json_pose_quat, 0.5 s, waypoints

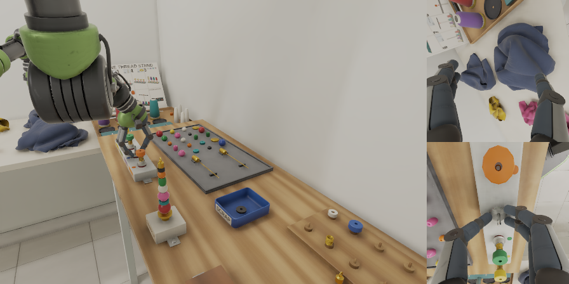R 440 -5 51, -2 2 -100, -84 54 2, 19, tips 0 -18 145, 12 18 146, -12 18 146. L 520 467 148, 49 27 -83, -80 -25 -55, 126, tips 0 75 145, 12 -74 147, -12 -74 147. Base. Camera -157 -542 419, 84 37 -40, 41 -91 1
{"right": {"position": [0.440, -0.005, 0.051], "rotation": [0.005, 0.478, -0.878, -0.011], "gripper": 0.019, "thumb": [0.000, -0.018, 0.145], "index": [0.012, 0.018, 0.146], "middle": [-0.012, 0.018, 0.146]}, "left": {"position": [0.520, 0.467, 0.148], "rotation": [0.264, -0.780, 0.553, -0.127], "gripper": 0.126, "thumb": [0.000, 0.075, 0.145], "index": [0.012, -0.074, 0.147], "middle": [-0.012, -0.074, 0.147]}, "base": [0.000, 0.000, 0.000]}

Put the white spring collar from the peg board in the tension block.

{"right": {"position": [0.439, -0.010, 0.093], "rotation": [0.005, 0.477, -0.879, -0.011], "gripper": 0.032, "thumb": [0.000, -0.025, 0.146], "index": [0.012, 0.024, 0.147], "middle": [-0.012, 0.024, 0.147]}}
